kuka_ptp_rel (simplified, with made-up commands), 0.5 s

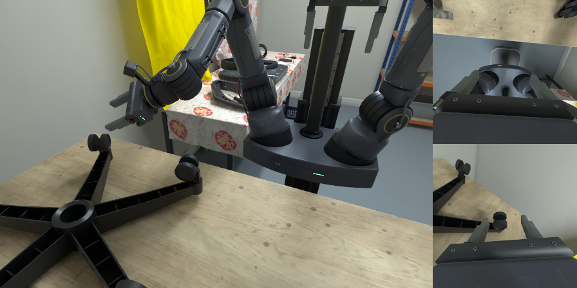R joints -17 22 -24 98 -85 66 82, 505 -463 187, 23 -86 -44, -77 -44 46, 68. L joints -57 16 -7 67 -12 113 47, 308 30 361, 0 0 -100, 0 -100 0, 110. Torso joints 482. Camera 933 47 463, -77 -38 -52, -43 90 -1

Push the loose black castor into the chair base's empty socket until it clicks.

END
